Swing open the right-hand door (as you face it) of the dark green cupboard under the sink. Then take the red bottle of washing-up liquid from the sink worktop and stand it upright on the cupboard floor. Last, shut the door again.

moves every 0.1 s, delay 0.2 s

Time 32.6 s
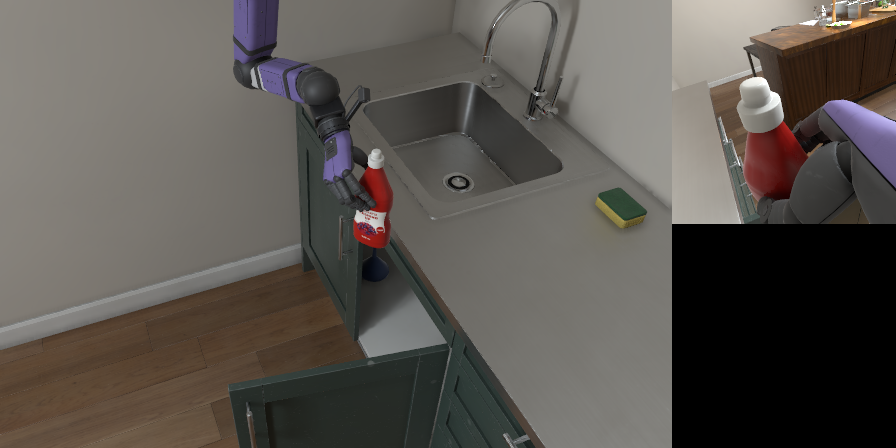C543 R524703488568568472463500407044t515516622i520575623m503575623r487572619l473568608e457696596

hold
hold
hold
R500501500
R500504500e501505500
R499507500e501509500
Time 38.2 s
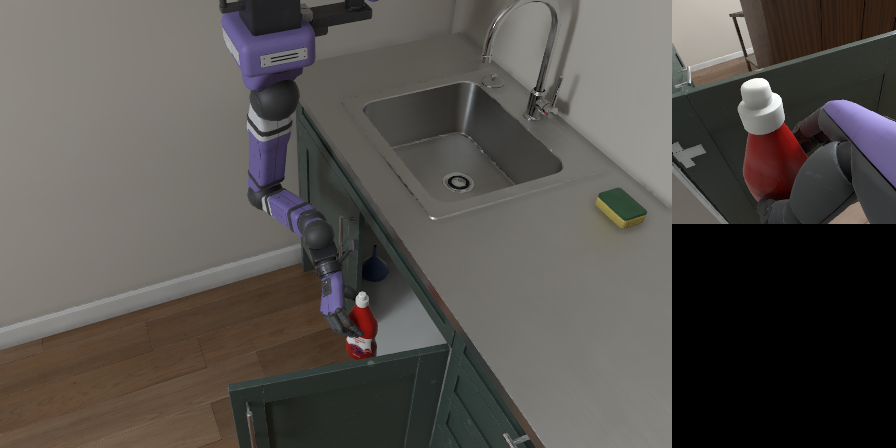C543 R522803488569567471461500408044t514515622i520575623m504574623r487572619l473568608e457796597

R502507503500498501500
R506516506500497501500
R510527513500495501500
R514534518500493501500
R516542523500491501500
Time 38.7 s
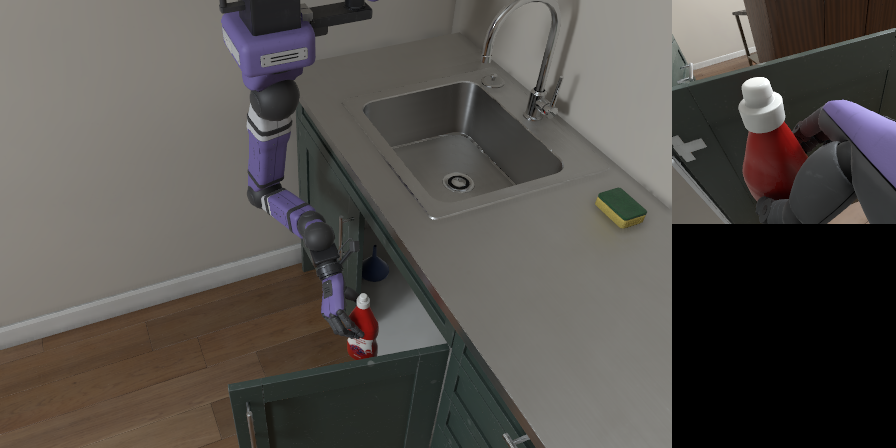C543 R523805489568568473463500407044t515516622i520575623m504574623r487572619l473568608e456795598

R518545526500489500500
R519546528500488499500t502528492
R519545528500488499500
R519545528501488500500
R520544528501487500500
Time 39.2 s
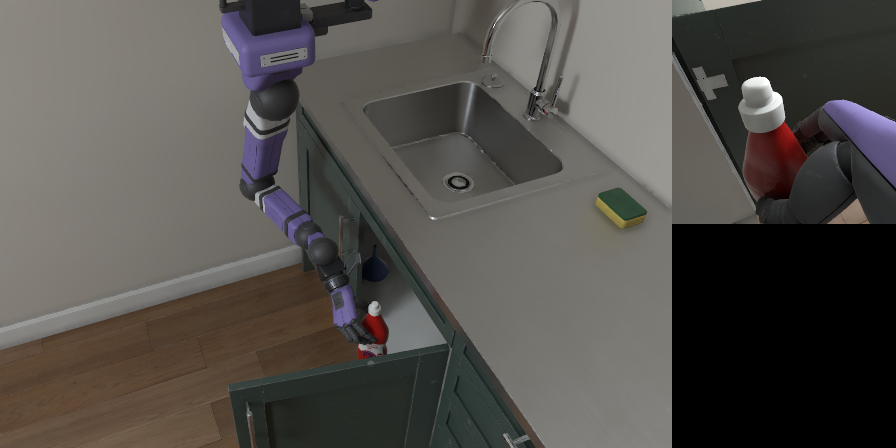C543 R532827501571568484479499402044t515516622i520575623m504574623r487572619l473568608e450793604

R522543528500486500500t501527493
R522543529500486500500
R522543529500486500500
R522542530501486500500
R522542530501486500500
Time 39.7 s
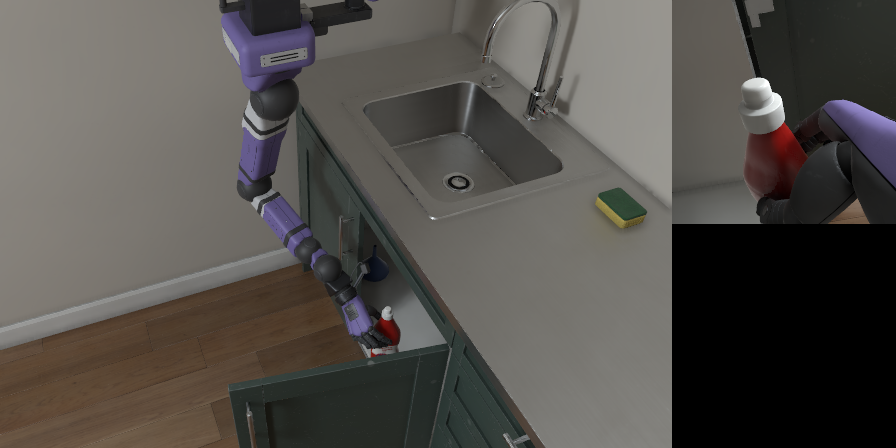C543 R542850516573568501502499400044t515515622i520575623m504574623r487572619l473568608e449793602

R522542530500486500500
R521542530500486500500
R520542530500486500500
R519541528501487500500
R517539525501488500500t503528492i500484497m501488496
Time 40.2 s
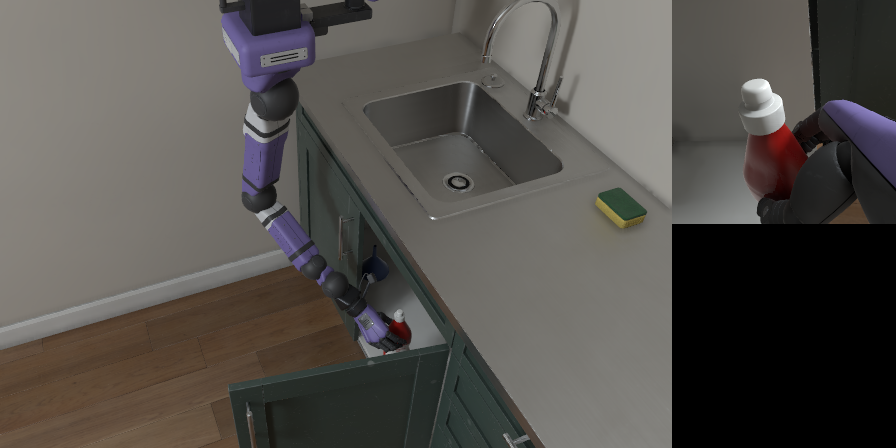C543 R553872532571568519526500403044t514515622i520575623m504574623r487572619l473568608e453796593

R513532519500491500500
R509525513500494500500
R505518508500496501500
R503514505500497501500
R502510502
